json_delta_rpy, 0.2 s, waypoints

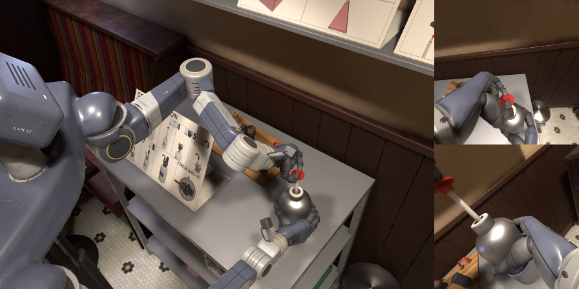R 550 205 973, 11 95 -30, 99 -11 1, 90, tips 16 -10 123, 22 95 125, 4 95 126, -11 95 122, -27 90 108. L 550 204 1137, 43 -18 -88, -43 -90 -4, 3, tips 18 -33 106, 18 -58 109, 7 -45 64, -10 -42 57, -21 -41 52. Base. Camera 401 -404 1902, -7 70 -71, 99 -1 -11

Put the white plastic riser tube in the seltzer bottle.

{"right": {"position": {"x": -1.1, "y": 0.4, "z": -8.1}, "rotation": {"roll": -0.4, "pitch": 0.8, "yaw": 0.0}, "grip": 0.78, "thumb": {"thumb_x": -3.4, "thumb_y": 44.1, "thumb_z": 2.0}, "index": {"index_x": -1.1, "index_y": -22.3, "index_z": 0.1}, "middle": {"middle_x": 0.1, "middle_y": -20.7, "middle_z": -1.6}, "ring": {"ring_x": 0.4, "ring_y": -7.9, "ring_z": 0.2}, "little": {"little_x": 0.5, "little_y": -3.2, "little_z": 1.0}}, "left": {"position": {"x": 0.0, "y": 0.0, "z": -72.0}, "grip": 0.00, "thumb": {"thumb_x": -0.8, "thumb_y": -2.4, "thumb_z": -1.4}, "index": {"index_x": 1.2, "index_y": 6.7, "index_z": -3.5}, "middle": {"middle_x": 0.0, "middle_y": 0.0, "middle_z": -1.0}, "ring": {"ring_x": -0.5, "ring_y": -0.5, "ring_z": -1.0}, "little": {"little_x": 0.0, "little_y": 0.0, "little_z": -1.0}}, "base": {"forward": -0.2, "left": -0.2, "turn_left": 0.0}}
